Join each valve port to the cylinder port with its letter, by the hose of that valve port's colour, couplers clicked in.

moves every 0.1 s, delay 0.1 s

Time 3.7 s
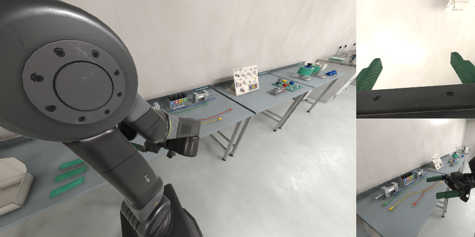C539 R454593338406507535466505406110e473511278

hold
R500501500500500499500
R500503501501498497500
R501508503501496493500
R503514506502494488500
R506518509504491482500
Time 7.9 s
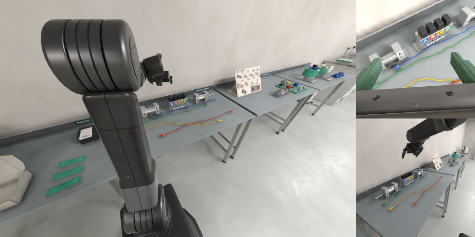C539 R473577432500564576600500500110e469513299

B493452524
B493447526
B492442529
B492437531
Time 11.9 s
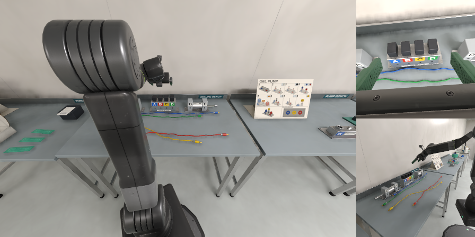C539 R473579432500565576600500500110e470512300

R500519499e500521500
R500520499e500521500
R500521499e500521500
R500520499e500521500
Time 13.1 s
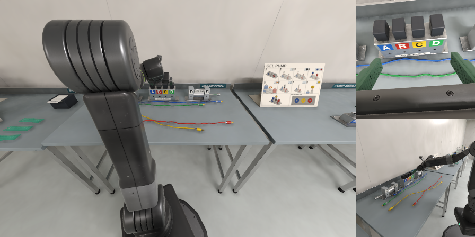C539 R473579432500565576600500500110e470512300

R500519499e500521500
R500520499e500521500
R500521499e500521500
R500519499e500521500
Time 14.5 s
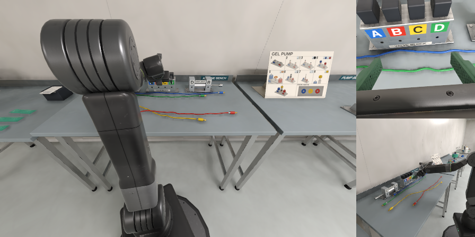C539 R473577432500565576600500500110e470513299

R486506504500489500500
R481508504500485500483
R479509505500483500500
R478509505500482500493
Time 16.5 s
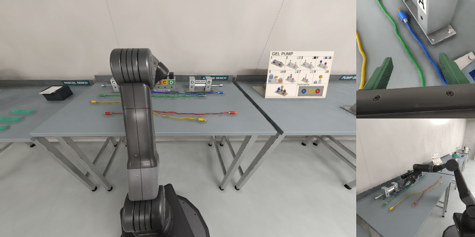C539 R432595441429564528537500593074e469527335

R498501499500498500500
hold
hold
hold
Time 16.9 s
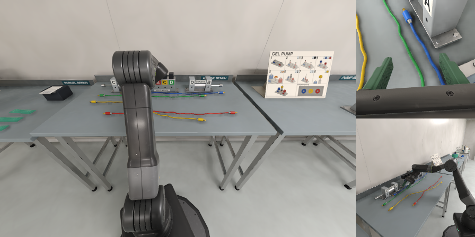C539 R431596441427564524532500595074e469529337

R495504502
R490510504
R489514504
R491514501
R494511496
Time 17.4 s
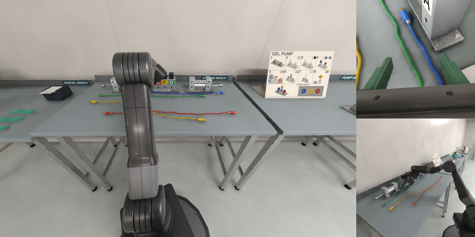C539 R428600443427564524532500595074e468530339

R498507489500500500488
R502502481
R504500474500500500470
R504500469
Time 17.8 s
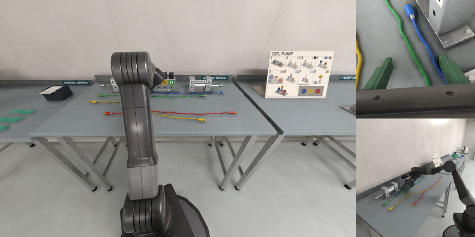C539 R426603439427564525532500595074e467529337

R504500468500500500474
R504499469
R504497474
R502489486
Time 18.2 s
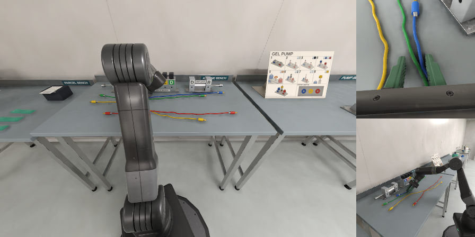C539 R428603426427564525533500595031e469523327

R499481499500501499500
R495482508500505500500
R490487513500510500497
R487492518500514500500
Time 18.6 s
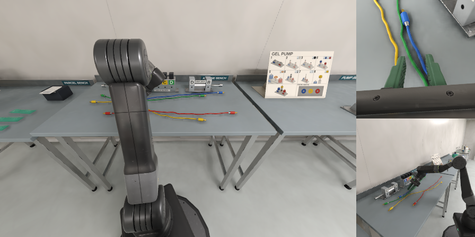C539 R428597424428564527536500593031e469521323

R484493520501517501500
R484493521501518501500
R485493519501516500500
R489495513501512500500
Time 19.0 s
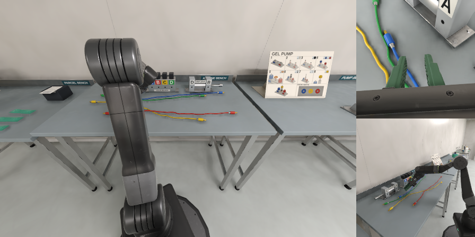C539 R422595433436564543556500583028e465520321

R493496508501508501500
hold
hold
hold
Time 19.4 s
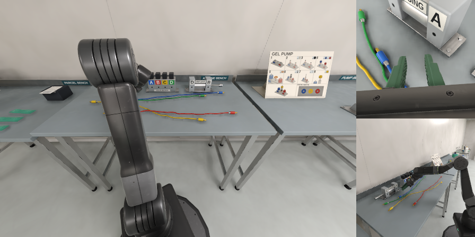C539 R418593438442563551566500575028e462520321

R498500497500498499500
R496500495499494499500
R493500492499489499500
R491500490499486499500
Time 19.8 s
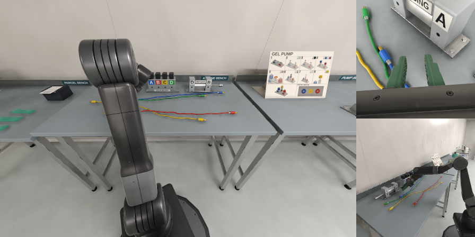C539 R417593436439564547562500579028e462521321

R488500488499484498500
R488501487499483498500
R489501487499483498500
R489500488499483498500
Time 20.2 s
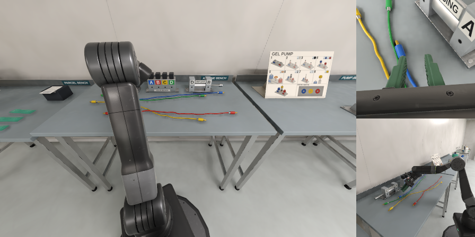C539 R412594432432566531541500591028e462522325

R490500490499485498500
R493500491499488498500
R495500493500492499500
R497500496500495500500
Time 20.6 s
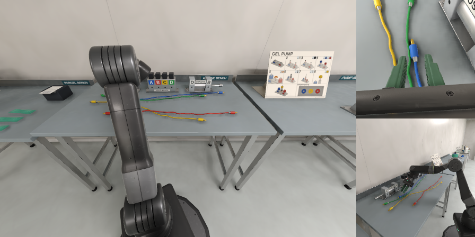C539 R409594428429569516522500598028e461525329

R499499498
R500499499
hold
hold
hold
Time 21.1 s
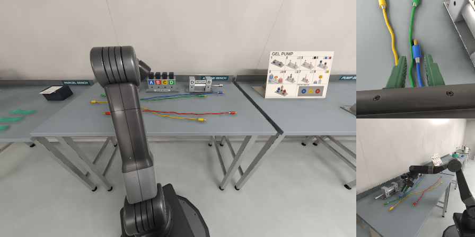C539 R408594427428569514519500598028e460525330

R503505500500498499488
R506510502500497499485
R505513503500497500500
R502514501
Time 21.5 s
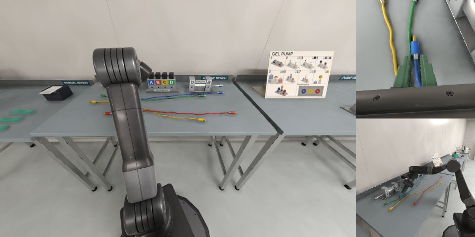C539 R409597428429569512516500599013e461526332

R499513500
R498510499500500500510
R499506499
hold
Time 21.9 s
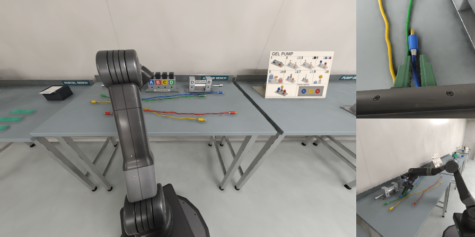C539 R409603428428569511515500599013e460528334

hold
hold
R500499499
hold
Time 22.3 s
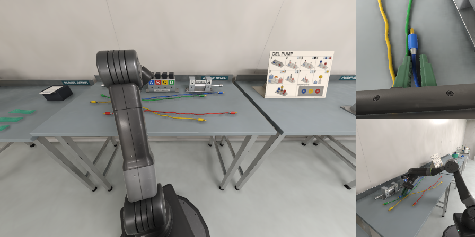C539 R409603428428569511515500599019e460528335

hold
R499499499
R495499499
R491499499
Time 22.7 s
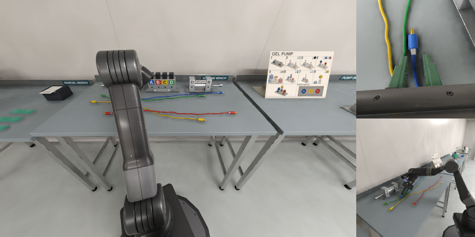C539 R409603428428569511515500599023e460528335

R487499500
R485499500
R486499500
R489499500
